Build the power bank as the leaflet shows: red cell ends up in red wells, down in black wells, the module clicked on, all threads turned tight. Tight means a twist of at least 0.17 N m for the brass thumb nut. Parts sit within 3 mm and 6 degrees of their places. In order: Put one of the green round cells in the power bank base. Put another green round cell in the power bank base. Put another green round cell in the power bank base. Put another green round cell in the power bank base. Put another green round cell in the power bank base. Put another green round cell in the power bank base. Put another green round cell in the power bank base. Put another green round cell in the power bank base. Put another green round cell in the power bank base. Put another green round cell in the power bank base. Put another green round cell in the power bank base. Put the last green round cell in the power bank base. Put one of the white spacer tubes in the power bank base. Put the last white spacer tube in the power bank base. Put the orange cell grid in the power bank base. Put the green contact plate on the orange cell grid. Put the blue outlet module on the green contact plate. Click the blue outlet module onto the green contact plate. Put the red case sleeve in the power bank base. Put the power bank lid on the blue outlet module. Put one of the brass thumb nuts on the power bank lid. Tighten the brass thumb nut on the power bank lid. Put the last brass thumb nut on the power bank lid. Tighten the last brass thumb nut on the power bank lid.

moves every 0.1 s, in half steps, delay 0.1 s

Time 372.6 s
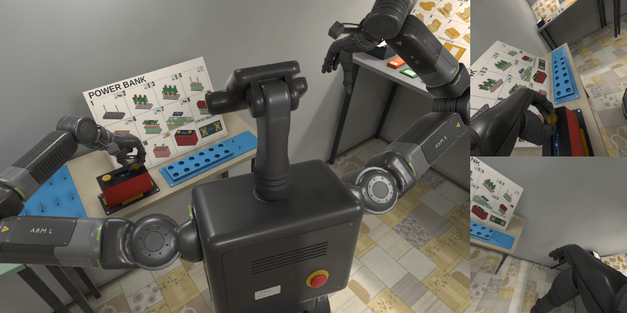C543 R565604442500600500473500596096t515488623i521606624m504606625r487607622l472604602e632606409 L420663422500600501439501420014t514467624i524437625m506439624r491460558l479460552e379619331

L503498500500522500500t506474490i497516494m499509496r499499499
Lt505472489i497517494m499510496l500499499
Lt504472488m500509496r500499499
Lt504471487r500499499
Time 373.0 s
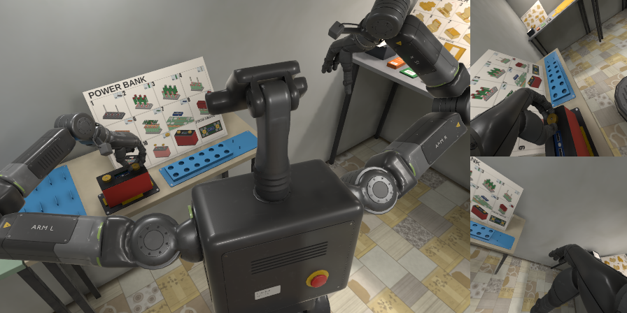C543 R565604442500600500473500596096t515488623i521606624m504606625r487607622l472604602e632606409 L420663422501600501430501428015t516468624i523437626m506440624r490458556l478459551e379619333

Lt504470487i498518493r500498499
L502498497500512500500t504469486i498519493m499510495
L502498497500528500500t504468486
L504498498500528500500t504469486
Lt503469486i497520492
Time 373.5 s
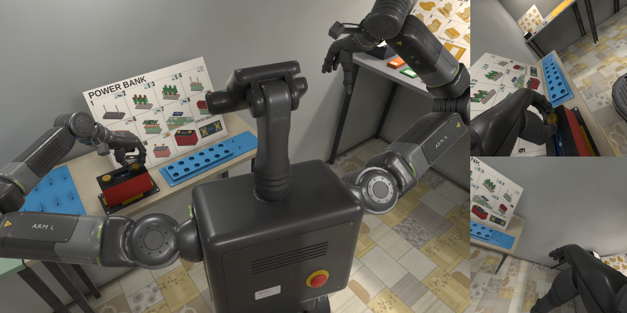C543 R565604442500600500473500596096t515488623i521606624m504606625r487607622l472604602e632606409 L420663422501600501423501437014t517467624i524436626m505440623r490457556l478459551e379619335

Lt502469486
hold
Lt501470486i496519492m501508496
L502498497499506502500e502490504
L502498497499520502500
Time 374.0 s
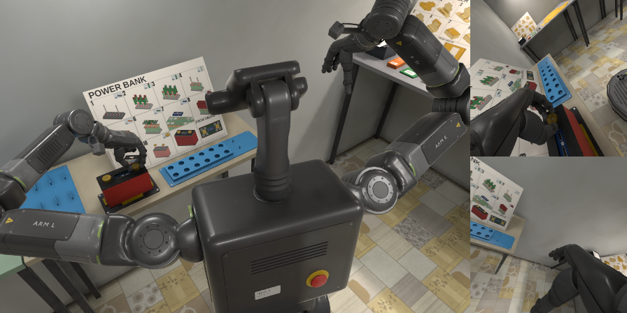C543 R565604442500600500473500596096t515488623i521606624m504606625r487607622l472604602e632606409 L420663422501600501421501439014t517467624i524436625m505441623r490457556l478459551e379618335

L504498498500530500500t500468485i497521492m500509496
L504498498500522500500t500466483i497524491m500511495
Lt499465483
Lt498465483
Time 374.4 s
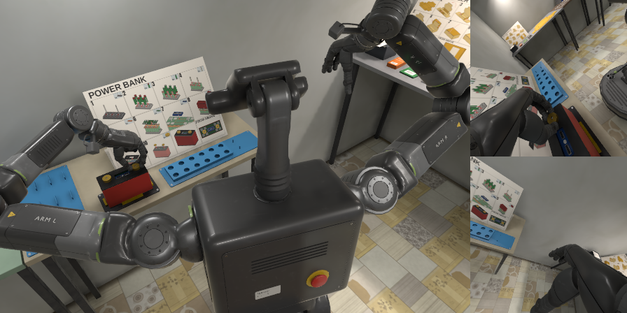C543 R565605442500600500473500596096t515488623i521606624m504606625r487607622l472604602e632606409 L420663422501600501413501451014t519467624i522435625m506441623r490457556l478459551e379617338

Lt498466483m500509495
L502498497500502500500t497468485i499523491
L502498497500512500500t496469485i499522491m500508496
L502498497500528500500
L502498497500528500500t495470486i496520492m500507496
